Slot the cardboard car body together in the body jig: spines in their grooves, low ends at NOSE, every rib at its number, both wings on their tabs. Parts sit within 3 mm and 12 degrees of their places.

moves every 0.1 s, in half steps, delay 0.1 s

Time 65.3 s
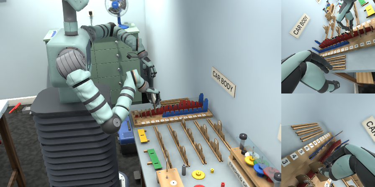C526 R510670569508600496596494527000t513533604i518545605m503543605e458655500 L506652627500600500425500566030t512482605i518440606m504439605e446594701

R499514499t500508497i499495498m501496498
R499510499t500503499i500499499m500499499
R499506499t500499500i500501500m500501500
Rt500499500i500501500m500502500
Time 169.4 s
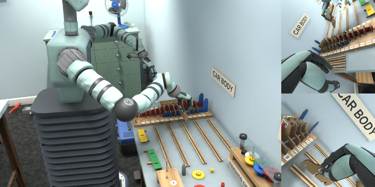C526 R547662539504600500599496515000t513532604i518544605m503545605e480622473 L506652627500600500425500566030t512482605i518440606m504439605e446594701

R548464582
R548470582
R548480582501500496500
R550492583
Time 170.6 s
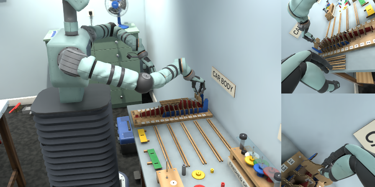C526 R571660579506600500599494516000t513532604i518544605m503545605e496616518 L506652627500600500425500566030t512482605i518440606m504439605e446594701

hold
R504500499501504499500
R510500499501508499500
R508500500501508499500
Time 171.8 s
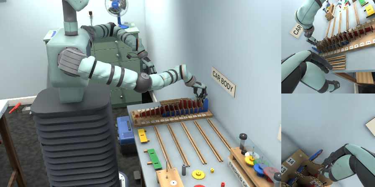C526 R573670579507600502599493510000t513532604i518543605m503545605e494618524 L506652627500600500425500566030t512482605i518440606m504439605e446594701

R497510497
hold
hold
hold
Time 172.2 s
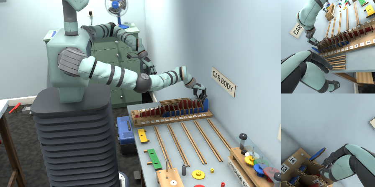C526 R573671579507600502599493510000t513532604i518543605m503545605e494618524 L506652627500600500425500566030t512482605i518440606m504439605e446594701

Rt501505499i499497499m500499500
R499498496501502501500t500499500i500499500m500499500
Ri500501500m500501500
R497498497500500500500t500499500i500502500m500502500
Rt500499500i500503500m500503500
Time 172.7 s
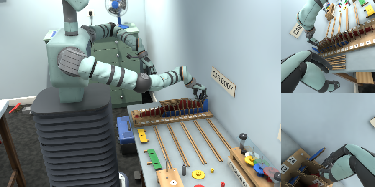C526 R573671579507600502599493509003t513530604i518544605m503546605e494618524 L506652627500600500425500566030t512482605i518440606m504439605e446594701

Rt500497500i500503500m500503500
Rt500496500i500503500m500503500
R497496497
R497486497500498500500t500496500
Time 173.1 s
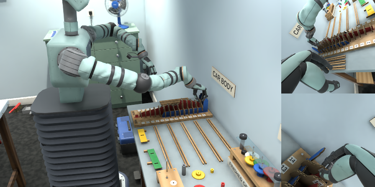C526 R573672579507600502599493509007t513529604i518547605m503549605e494618524 L506652627500600500425500566030t512482605i518440606m504439605e446594701

R499476499499498499500e507486496
R503476497500498497500t500499500i500502500m500501500
R507482499500496497500t500501500i500503500m500502500
R510490499500494494500
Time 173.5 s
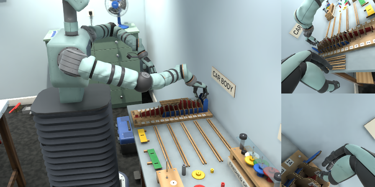C526 R574668579508600502599492511012t512525604i518549605m503550605e495616523 L506652627500600500425500566030t512482605i518440606m504439605e446594701

R508498497500492494500
R504506496
R500512497
R499516499
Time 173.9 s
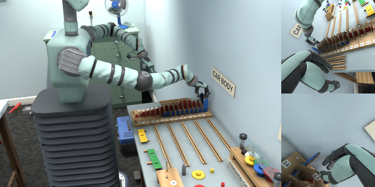C526 R576668579510599502598489515013t512526604i518551605m503552605e495616523 L506652627500600500425500566030t512482605i518440606m504439605e446594701

R499514499
R499512499t500501501
hold
R499504496
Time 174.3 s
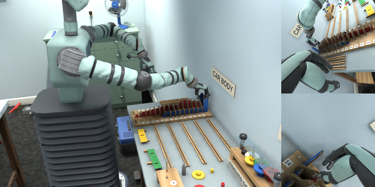C526 R576671579510599502598489515013t512526604i518551605m503552605e494616525 L506652627500600500425500566030t512482605i518440606m504439605e446594701

R499506496t501502500
Rt502502500
hold
hold
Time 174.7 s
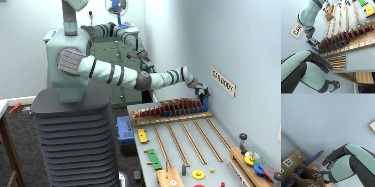C526 R576671579510599502598489515012t512527605i518551605m503552605e494616525 L505652627500600500425500566030t512482605i518440606m504439605e446595701

R500508497
R500510497
hold
hold
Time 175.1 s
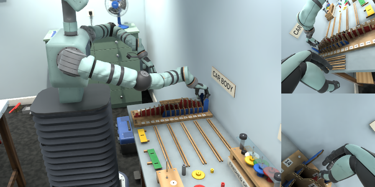C526 R576671579510599502598489515011t512528605i518551605m503552605e494616526 L505652627500600500425500566030t512482605i518440606m504439605e446595701

hold
R500514497
R500516497
Rt502499499
R500516497
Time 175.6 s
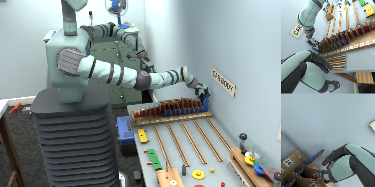C526 R576671579510599502598489515011t512528604i518551605m503552605e494616526 L505652627500600500425500566030t512482605i518440606m504439605e446595701

Rt502498500
hold
R500510497
R500490497t503498502
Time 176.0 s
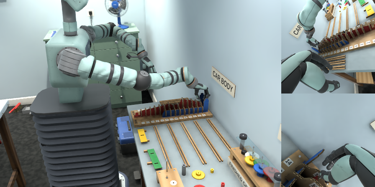C526 R576671579510599502598490515011t512528603i518551605m503552605e494616526 L505652627500600500425500566030t512482605i518440606m504439605e446595701

R496466496t503493502i499505500m501505500
R472448483t501488501i499511500m501510500
R442446468500500500500t499485500i500515500m500515500
R422462454t498484499i500517500m500517500e490520408
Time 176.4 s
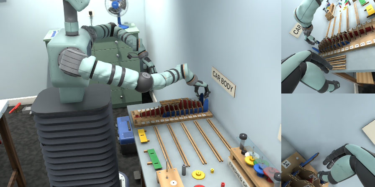C526 R576667579510599502598490515018t515523605i518554605m503554605e495617519 L506652627500600500425500566030t512482605i518440606m504439605e446595701

R412482449500500503500t498483499i500518500m500518500e481522411
R411504448499500504500
R412518449500500506500
R415524449500500506500
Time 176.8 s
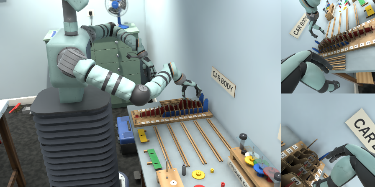C526 R559661569510599502598490515059t513504604i518575605m503575605e491623499 L505652627500600500425500566030t512482605i518440606m504439605e446594701

R415526449499500504500
R412524449499500504500e459520437
R412524449499500504500e457514438
R412526449499498504500
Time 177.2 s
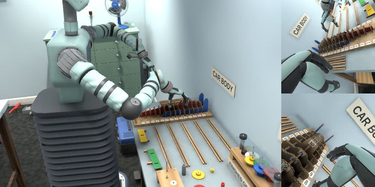C526 R538667556508600501599492515067t512499604i518579605m504579605e481629483 L506652627500600500425500566030t512482605i518440606m504439605e446594701

R412526449499500507500
R414526451
R414526451499500504500
R414524451
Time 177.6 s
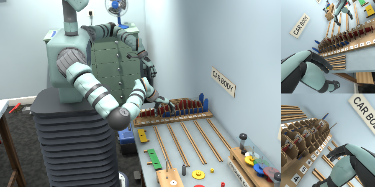C526 R521672547505600501599495515068t512499604i518579605m504579605e470632470 L506652627500600500425500566030t512482605i518440606m504439605e446594701

R416524451499500504500e442492448
R425522456e449486455
R436520465499500504500
R455516475
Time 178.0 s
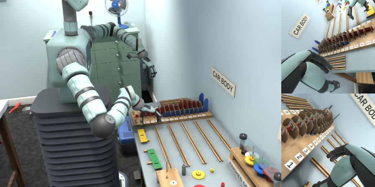C526 R501678535503600500599497516068t512499604i518579605m504579605e456631459 L506652627500600500425500566030t512482605i518440606m504439605e446594701

R472512483
R486504492
hold
hold
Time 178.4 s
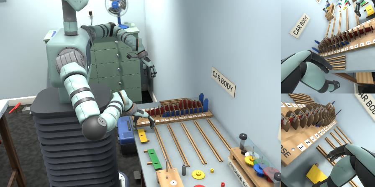C526 R494681531502600500599498516068t512499604i518579605m504579605e451630455 L506652627500600500425500566030t512482605i518440606m504439605e446594701

hold
hold
hold
R499498501
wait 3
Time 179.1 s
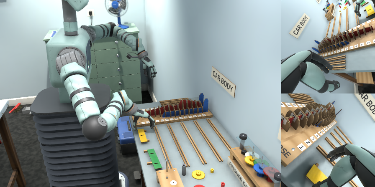C526 R494681531502600500599498516068t512499604i518579605m504579605e451630455 L506652627500600500425500566030t512482605i518440606m504439605e446594701

R499510501
R499520501
R497520500
R497516500
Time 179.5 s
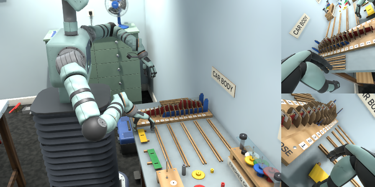C526 R494684531502600500599498516068t512499604i518579605m504579605e450631456 L506652627500600500425500566030t512482605i518440606m504439605e446594701

R497508500
hold
R499498499
Rt500505500i500497500m500497500
Rt500510500i500491500m500491500
Rt500514500i500488500m500488500
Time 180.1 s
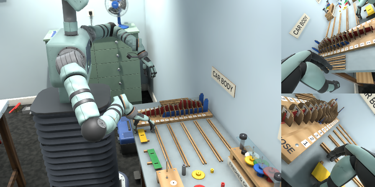C526 R494686531502600500599498516066t512500604i518579605m504579605e450632456 L506652627500600500425500566030t512482605i518440606m504439605e446594701

Rt500513500i500488500m500488500
Rt500512500i500488500m500488500
Rt500506500i500492500m500492500
Ri500498500m500499500
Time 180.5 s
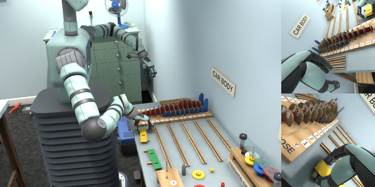C526 R494686531502600500599498516036t512515604i518564605m504564605e450632456 L506652627500600500425500566030t512482605i518440606m504439605e446594701

Rt501507499i500496499m500499499
hold
Rt501507499i500494499m500497500
hold
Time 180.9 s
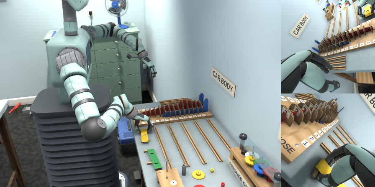C526 R494686531502600500599498516029t512519604i518561605m504561605e450632456 L506652627500600500425500566030t512482605i518440606m504439605e446594701

Ri500494499
Rt501507499m500498500
R497488500i500494499m500497499
R497478500
R499476499
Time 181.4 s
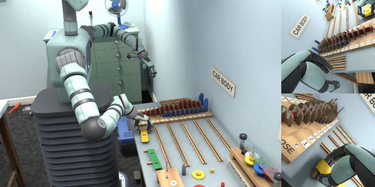C526 R494686531502600500599499516028t513519604i518560605m504559605e450632456 L506652627500600500425500566030t512482605i518440606m504439605e446594701

R499480499
hold
hold
hold
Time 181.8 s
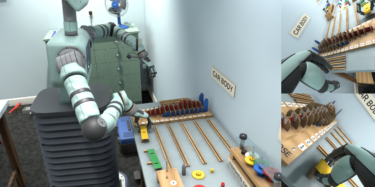C526 R494682531502600500599498516027t513519604i518559605m504559605e450631455 L506652627500600500425500566030t512482605i518440606m504439605e446594701

R494490523
R489482548500498500500e523530534
R483476568500496500500e530544555
R479470584497494500500e529560576
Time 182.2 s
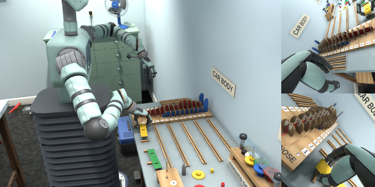C526 R493680536502600500599498516027t513519604i518559605m504559605e453634459 L506652626500600500425500566030t512482605i518440606m504439605e446594701

R476468592497494500500e526564593
R478472593500494500500e519560603
R478480593500494500500e513552606
R476490589497496500500e507540603
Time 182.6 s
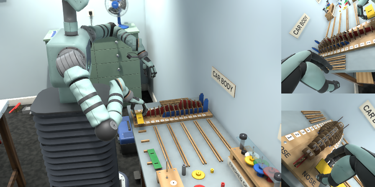C526 R489674556501600499598499521027t513519604i518559605m504559605e458648479 L506652627500600500425500566030t512482605i518440606m504439605e446595701

R480506574497496500500
R486520554500496500500
R492526528
R496524507
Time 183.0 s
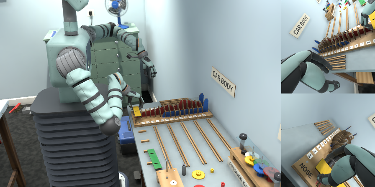C526 R485676573501600497597500524027t513519604i518559605m504559605e458654497 L506652627500600500425500566030t512482605i518440606m504439605e446594701

R499514499
hold
hold
hold
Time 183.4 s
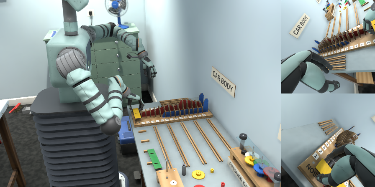C526 R484680574501600497597500524027t513519604i518559605m504559605e459654497 L506652627500600500425500566030t512482605i518440606m504439605e446594701

R499500496
R499504493
R499504496
R500504497
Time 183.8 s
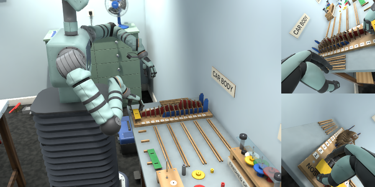C526 R484680574501600497597500524027t513519604i518559605m504559605e459654496 L506652627500600500425500566030t512482605i518440606m504439605e446594701

hold
hold
R497498500501500499500
R496498501
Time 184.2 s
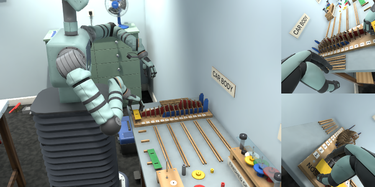C526 R485681574501600497597499524027t513519604i518559605m504559605e459654496 L506652627500600500425500566030t512482605i518440606m504439605e446594701

R497498503
hold
R499498501
R497498503
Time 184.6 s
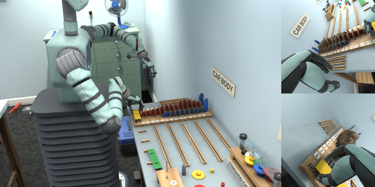C526 R484681574502600498597499524027t513519604i518559605m504559605e459654496 L506652627500600500425500566030t512482605i518440606m504439605e446594701

hold
hold
hold
R499498496504500501500e511492489
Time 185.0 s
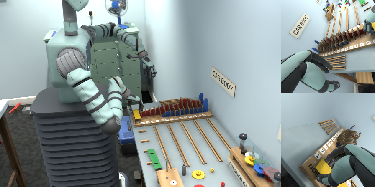C526 R484681574502600498597499524027t512519604i518559605m504559605e459654497 L506652627500600500425500566030t512482605i518440606m504439605e446594701

R500498494508500503500t501506499i499496500
R500496494t500502500i500499500m500499500
Rt500499500i500501500m500501500
Rt500499500m500502500
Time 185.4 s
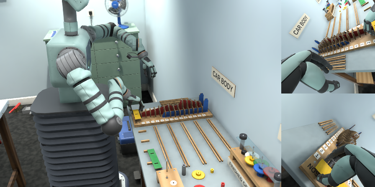C526 R484681574500600502597499524029t512518605i518560606m504559605e460653494 L506652627500600500425500566030t512482605i518440606m504439605e446595701

R499498499t500498500i500502500m500502500
Rt500498500i500502500m500503500
Rt500497500i500503500
Rm500502500
Rm500502500
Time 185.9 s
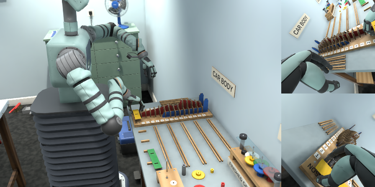C526 R484681574500600501597499524035t512515605i518563606m503562605e460653494 L506652627500600500425500566030t512482605i518440606m504439605e446595701

Rt501499500
Rt501500500
hold
R499496499
R499482499
R499466496
R496460487500502500500
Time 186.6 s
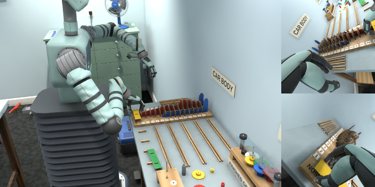C526 R484680574500600501597499524037t513515605i518564606m503564605e460653494 L506652627500600500425500566030t512482605i518440606m504439605e446595701

R490462476500504500500
R481476451499508499500e473506473
R477494432497512500500e466500452
R483514446497510500500e477494455
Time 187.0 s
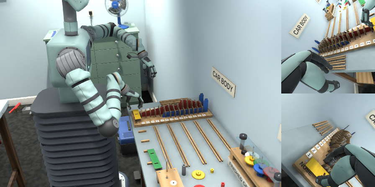C526 R482673568500600501598499521037t513515605i518564606m503564605e456655492 L506652627500600500425500566030t512482605i518440606m504439605e446595701

R491528472
R497530489
R500524497
R497518500500502500500
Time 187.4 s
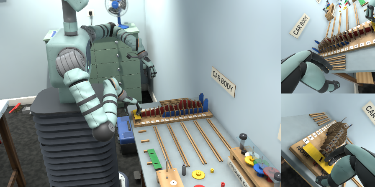C526 R480678560501600500599499516037t513515605i518564606m503564605e453653484 L506652627500600500425500566030t512482605i518440606m504439605e446595701

R497516500
R499516499
R499518499
hold
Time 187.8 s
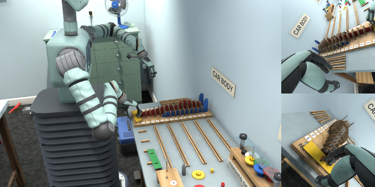C526 R480682561501600500599499515037t513515605i518564605m503564605e453653483 L506652627500600500425500566030t512482605i518440606m504439605e446595701

R497506497
Ri499501500
hold
R497502497t500498500i499503500m500502500
R499480493m500503501e504498501
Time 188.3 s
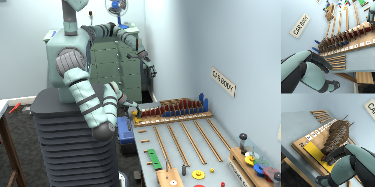C526 R480682561501600500599499515037t513515605i518564605m503564605e453652483 L506652627500600500425500566030t512482605i518440606m504439605e446595701

R503458483
R514462449499498501500m500501500
R522482415500498500500i501500500e507440408
R526496399500498500500i501499500m500499500e505416390
